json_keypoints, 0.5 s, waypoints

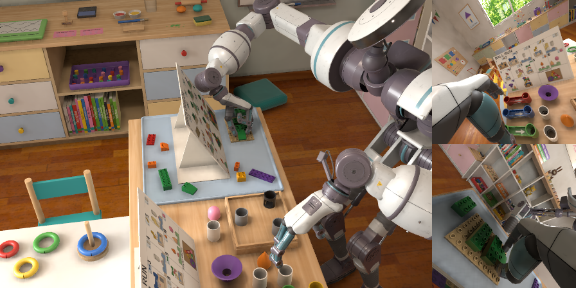R 350 -423 40, 14 38 -91, -93 36 1, 16, tips 21 33 153, 23 84 154, 9 56 78. L 661 299 273, 0 0 -100, -100 0 0, 119, tips 22 14 152, 30 -130 154, 6 -130 154. Camera 1243 889 1255, -39 -67 -63, -85 52 -2
{"right": {"points": [333.3, -469.0, 149.8, 366.8, -430.0, 39.9, 333.0, -416.8, 40.2], "thumb": [21.0, 33.1, 152.5], "index": [22.8, 83.9, 154.2], "middle": [8.8, 55.7, 78.3]}, "left": {"points": [660.3, 298.9, 393.0, 591.2, 299.0, 272.8, 730.2, 298.7, 273.3], "thumb": [21.5, 13.5, 151.9], "index": [29.9, -129.7, 153.6], "middle": [5.8, -130.2, 154.5]}}

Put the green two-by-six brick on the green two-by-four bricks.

{"right": {"points": [361.9, -371.1, 243.2, 396.6, -343.4, 129.2, 352.4, -327.3, 129.4], "thumb": [21.0, 25.4, 153.6], "index": [21.2, 90.2, 155.1], "middle": [8.8, 53.8, 92.5]}, "left": {"points": [660.3, 298.9, 392.9, 591.2, 299.0, 272.6, 730.2, 298.7, 273.2]}}
